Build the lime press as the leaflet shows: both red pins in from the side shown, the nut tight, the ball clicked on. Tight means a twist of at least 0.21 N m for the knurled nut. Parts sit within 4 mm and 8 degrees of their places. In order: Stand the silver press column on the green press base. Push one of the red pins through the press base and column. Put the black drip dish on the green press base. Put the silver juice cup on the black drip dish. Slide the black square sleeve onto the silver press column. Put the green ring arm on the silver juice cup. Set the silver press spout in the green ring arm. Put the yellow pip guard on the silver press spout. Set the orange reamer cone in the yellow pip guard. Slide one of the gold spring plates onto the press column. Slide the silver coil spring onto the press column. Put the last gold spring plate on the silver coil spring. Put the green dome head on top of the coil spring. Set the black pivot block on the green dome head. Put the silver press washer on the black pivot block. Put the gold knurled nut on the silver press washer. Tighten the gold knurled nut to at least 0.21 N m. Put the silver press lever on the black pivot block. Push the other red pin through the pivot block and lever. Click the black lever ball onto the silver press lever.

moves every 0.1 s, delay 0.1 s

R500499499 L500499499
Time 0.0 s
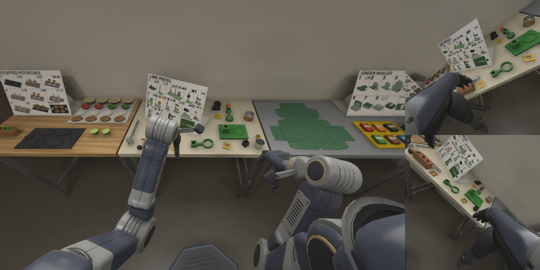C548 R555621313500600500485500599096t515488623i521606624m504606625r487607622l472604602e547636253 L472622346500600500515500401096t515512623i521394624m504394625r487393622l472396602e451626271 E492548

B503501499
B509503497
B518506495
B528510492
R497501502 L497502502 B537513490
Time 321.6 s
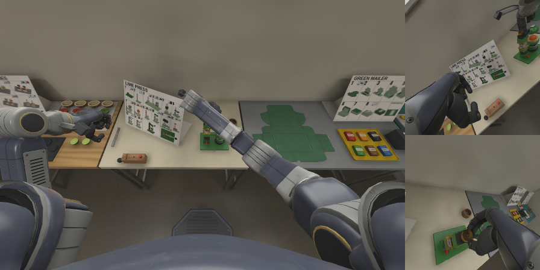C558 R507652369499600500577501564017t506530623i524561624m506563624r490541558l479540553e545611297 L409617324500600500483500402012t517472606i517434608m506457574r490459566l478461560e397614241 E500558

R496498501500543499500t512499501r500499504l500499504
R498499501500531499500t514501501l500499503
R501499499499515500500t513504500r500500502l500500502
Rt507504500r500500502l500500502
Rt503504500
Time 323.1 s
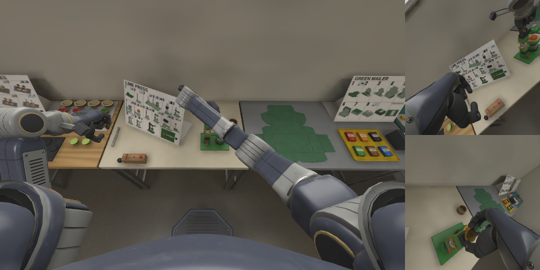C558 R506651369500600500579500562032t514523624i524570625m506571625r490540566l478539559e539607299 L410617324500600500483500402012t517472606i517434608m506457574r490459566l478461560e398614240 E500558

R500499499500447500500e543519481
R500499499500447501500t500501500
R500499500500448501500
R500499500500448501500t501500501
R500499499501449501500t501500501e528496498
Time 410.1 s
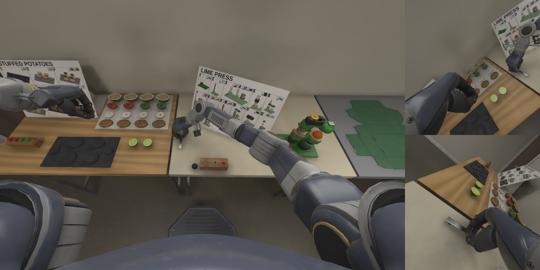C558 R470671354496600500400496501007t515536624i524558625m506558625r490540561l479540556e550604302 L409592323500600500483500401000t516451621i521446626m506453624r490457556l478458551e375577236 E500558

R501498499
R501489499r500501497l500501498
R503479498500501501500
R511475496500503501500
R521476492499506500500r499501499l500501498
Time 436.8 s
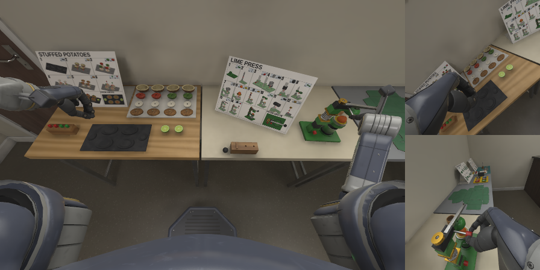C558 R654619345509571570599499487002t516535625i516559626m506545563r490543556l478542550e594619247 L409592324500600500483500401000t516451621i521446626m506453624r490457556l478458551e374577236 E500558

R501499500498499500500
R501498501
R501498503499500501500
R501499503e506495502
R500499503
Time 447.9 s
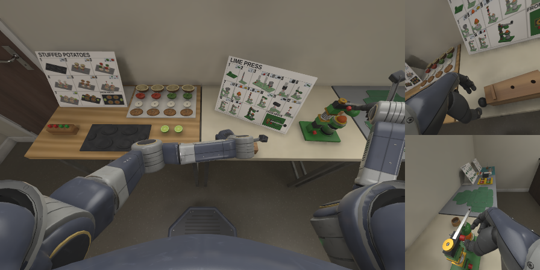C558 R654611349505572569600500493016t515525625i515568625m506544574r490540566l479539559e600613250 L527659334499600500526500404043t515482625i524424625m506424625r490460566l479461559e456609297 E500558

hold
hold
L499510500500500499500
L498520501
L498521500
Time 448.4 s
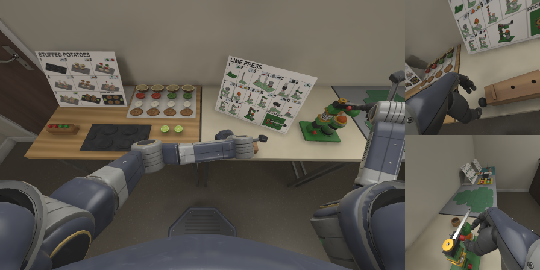C558 R654611349505572569600500493016t515525625i515568625m506544574r490540566l479539559e600613250 L527661334500600500526500403043t515482625i524424625m506424625r490460566l479461559e455609297 E500558

L499516499
L499512499
L499511499
hold
L499501499
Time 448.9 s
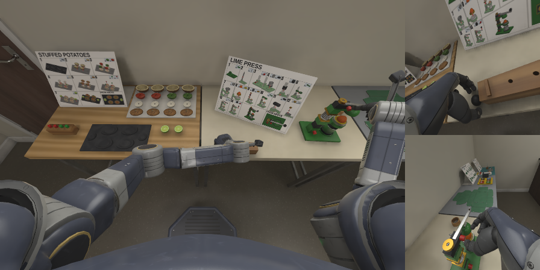C558 R654611349505572569600500493016t515525625i515568625m506544574r490540566l479539559e600613250 L527670334500600500526500403043t515482625i524424625m506424625r490460566l479461559e456612294 E500558

L499499499
hold
Lt500495500i500504500m500504500
Li500505500m500505500
Lt500495500i500505500
Lt500495500i500505500m500505500
Lt500495500i500505500m500505500
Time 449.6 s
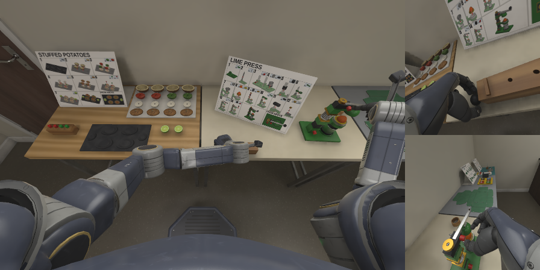C558 R654611349505572569600500493016t515525625i515568625m506544574r490540566l479539559e600613250 L526670334500600500526500403034t515478625i524429625m506428625r490460566l479461559e456612294 E500558

Lt500495500i500505500m500505500
Lt500495500i500505500m500505500
Lt500495500i500505500m500505500
Lt500500499i499500500m500505500
Lt500497499i499502499m501500500
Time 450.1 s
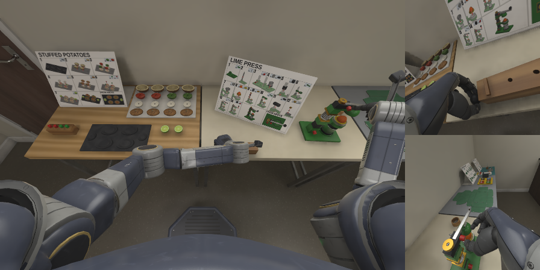C558 R654611349505572569600500493016t515525625i515568625m506544574r490540566l479539559e600613250 L526670334500600500526500403022t515472625i524435626m506436625r490460566l479461559e456612294 E500558

Lt501489497i499506498m500503498r500500499l500500499
Lt502480495i499510498m500506497r500500497l500500497
Lt502476493i499512497m499509496l501500497
R499497499 L499498499r500500497
R499485499 L499489499i498513496m499510496r500500497l501499498
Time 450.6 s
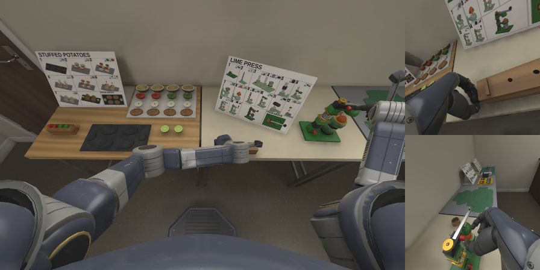C558 R654611349505572569600500493016t515525625i515568625m506544574r490540566l479539559e600613250 L526670334500600500526500403019t515470624i524435626m506437625r490460563l479461557e456612294 E500558

R499473499 L500479500500501500500t503479493m500510496l500500498e499493507
R498470499 L502473502500503500500r500500497l500500498e499490510
R498474499 L505469504500505500500r500500497l500500498e501489511
R499484499 L510462506500508500500e504485513
L515456508500511500500r500499498l500499498e506481515
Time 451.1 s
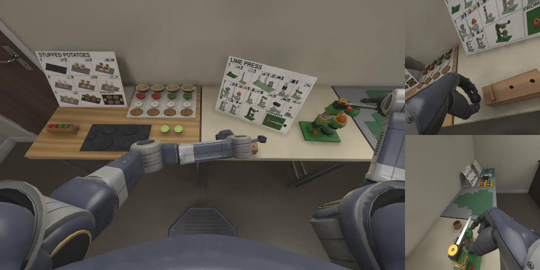C558 R654600349506572569600499493016t515525625i515568625m506544574r490540566l479539559e605608253 L528659335500600500522500402019t515470624i524435626m506437625r490460560l479461554e455608298 E500558

L519454508500513500500e510478516
L523455507500513500500e513477515
L526456504500512500500r500499499l500499499e518475513
L528457502500511500500
L530459500500510499500
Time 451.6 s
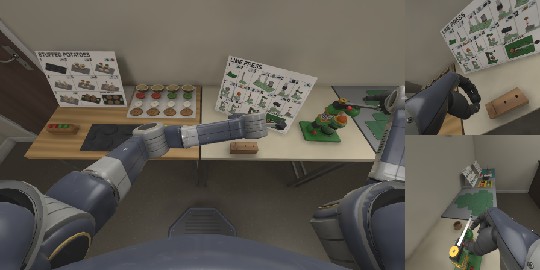C558 R654599349505572569600500493016t515525625i515568625m506544574r490540566l479539559e606607253 L539635339500600500500500400019t515470624i524435626m506437625r490459558l478459552e461596306 E500558

L531460498500508499500r499499499l500499499
L532460496
L531459496
L528459497500499500500e534466496
L524459498500497500500e531465494
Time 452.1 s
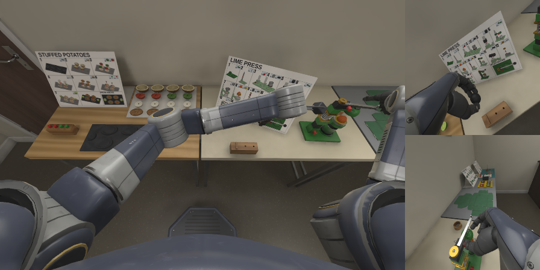C558 R654599349505572569600499493016t515525625i515568625m506544574r490540566l479539559e606607253 L557614339500600500489500401019t515470624i524435626m506437625r490458556l478458551e477582307 E500558

L517466499500497499500
L511475499500497499500
L505486499
hold
hold
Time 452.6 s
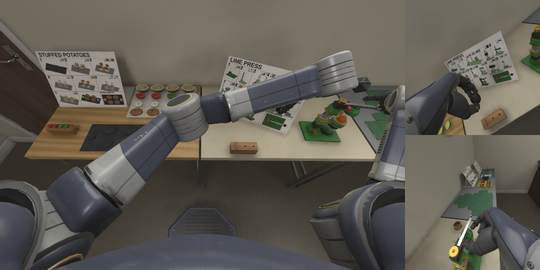C558 R654599349505572569600500493016t515525625i515568625m506544574r490540566l479539559e605607253 L566598339501600499493499400019t515470624i524435626m506437625r490458556l478458551e488569304 E500558

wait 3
R499498498 L498500499
hold
L498499499
hold
hold
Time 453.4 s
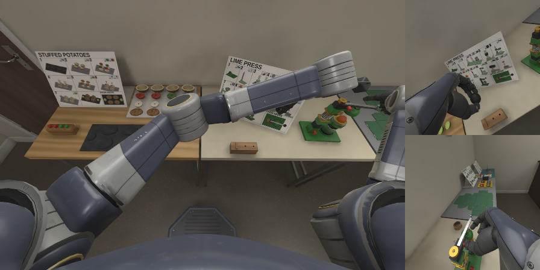C558 R654598349505572569600500493016t515525625i515568625m506544574r490540566l479539559e605607253 L566598339501600499493499400019t515470624i524435626m506437625r490458556l478458551e488570304 E500558

B500499500
B501494500
B502488500
B504482500
L502500499500500501500 B505475500
B506469501
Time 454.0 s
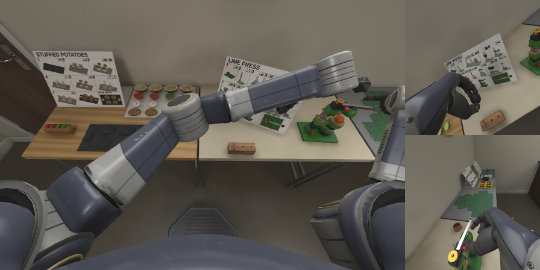C558 R654598349506572569600499493016t515525625i515568625m506544574r490540566l479539559e607607254 L566598339501600499493499400019t515470624i524435626m506437625r490458556l478458551e489570305 E500558

B507464501
B507460500
B508455500
B509451501
B510448501
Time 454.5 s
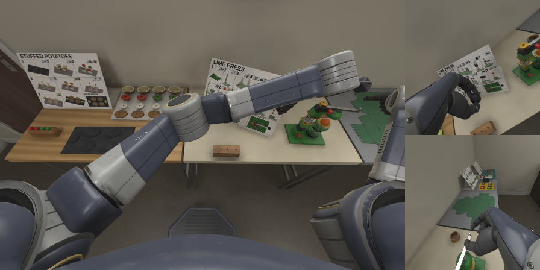C558 R654598349506572569600499493016t515525625i515568625m506544574r490540566l479539559e606607253 L566598339500600499493499400019t515470624i524435626m506437625r490458556l478458551e489569304 E500558

B510445500
B511443500
B511442500
B511441501
B511441501
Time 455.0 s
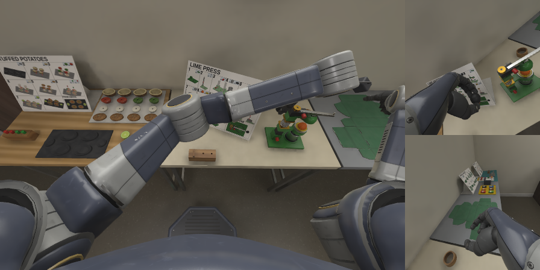C558 R654599349505572569600500493016t515525625i515568625m506544574r490540566l479539559e605607253 L566598339500600499493499400019t515470624i524435626m506437625r490458556l478458551e488569304 E500558

Lt504479493i498514495m499509497r500499499 B512441500
B511443500
B510445501
B510448501
Lt502479493m501505498 B510451500
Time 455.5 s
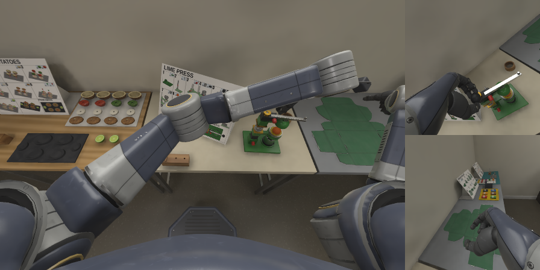C558 R654599349505572569600500493016t515525625i515568625m506544574r490540566l479539559e605607253 L565598339500600499493499400017t516470624i525435626m505439624r490457556l478458551e487570304 E500558

Lt502482494i497513496m501504498 B509455500
Lt501485496i497511497m501502499 B507459500
B506464501
L498499498 B506469501
B505475500
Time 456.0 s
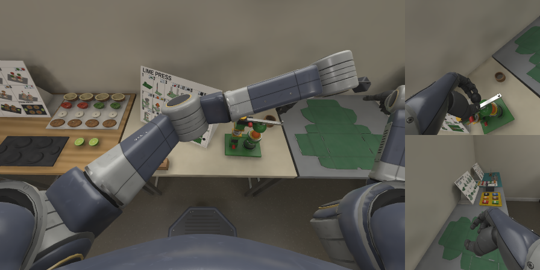C558 R653599349505572569600500493016t515525625i515568625m506544574r490540566l479539559e605607253 L565598339500600499493499400018t515470625i525435626m506438625r490457556l478458551e487570304 E500558

B504481500
R497498499 B502487500
B501494500
hold
hold
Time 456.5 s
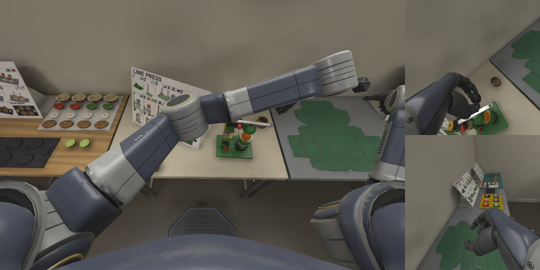C558 R653599349505572569600500493016t515525625i515568625m506544574r490540566l479539559e604607253 L565598339500600499493499400018t515470625i525435626m506438625r490457556l478458551e487570304 E500558

hold
hold
hold
hold
hold
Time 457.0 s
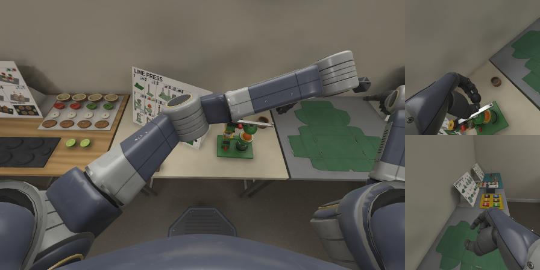C558 R654598349505572569600500493016t515525625i515568625m506544574r490540566l479539559e605607253 L566598339500600499493499400018t515470625i525435626m506438625r490457556l478458551e488569304 E500558

hold
hold
L499501499
L500512498
L501524496
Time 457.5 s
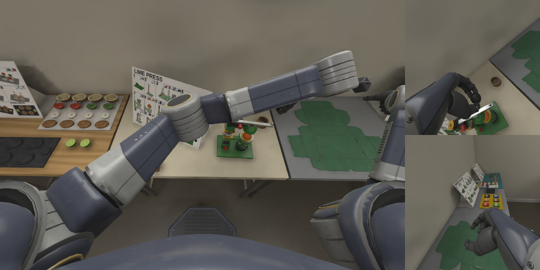C558 R654598349505572569600499493016t515525625i515568625m506544574r490540566l479539559e606607253 L566598339500600499493499400018t515470625i525435626m506438625r490457556l478458551e488570304 E500558

L502527495501501500500
L502524495
L500514497
hold
hold
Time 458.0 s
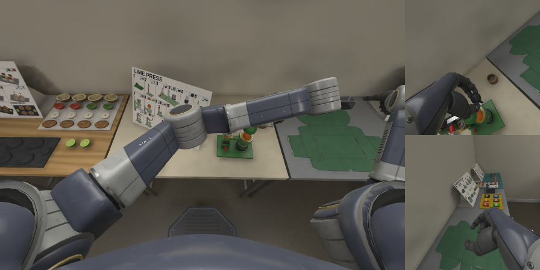C558 R654598349505572569600500493016t515525625i515568625m506544574r490540566l479539559e605607253 L567610337500600500492500400018t515470625i525435626m506438625r490457556l478458551e488576303 E500558

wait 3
L499498498
Lt502486496i497513496
hold
hold
L499505498500500502500
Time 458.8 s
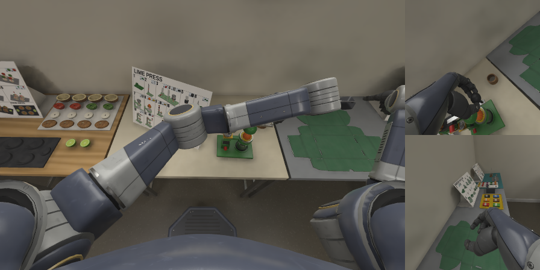C558 R654598349505572569600500493016t515525625i515568625m506544574r490540566l479539559e605607253 L567610337500600500493500400018t515470625i524435626m506438625r490457556l478458551e488576303 E500558

L498510497500500504500
L498511497501500504500
L498510498501500503500
L499509498
L499507499
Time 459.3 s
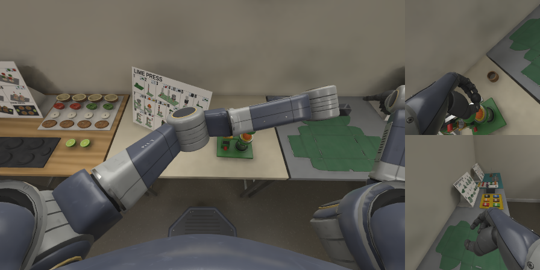C558 R654598349505572569600500493016t515525625i515568625m506544574r490540566l479539559e605607253 L567615337494600501493500400018t515470625i524435626m506438625r490457556l478458551e489577301 E500558

L498507499
L498507498
L499507498
L499506499t501483495i498514496m500504499
L498500499t501481494i497514495m500505499
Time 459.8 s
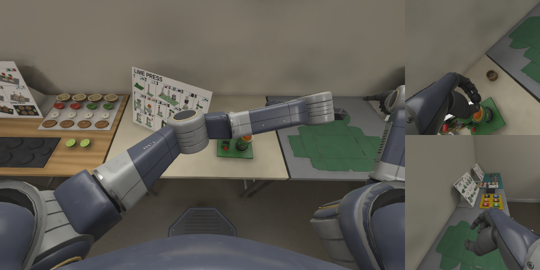C558 R654598349505572569600499493016t515525625i515568625m506544574r490540566l479539559e606607254 L567618337494600501492501400018t515470625i524435626m506438624r490457556l478458551e489579301 E500558

L498494499t502479493i497515495m500506498
L498490499
L499488499t502482494i498514495m500504498
L499491498t502486496i498512496m500502499
hold
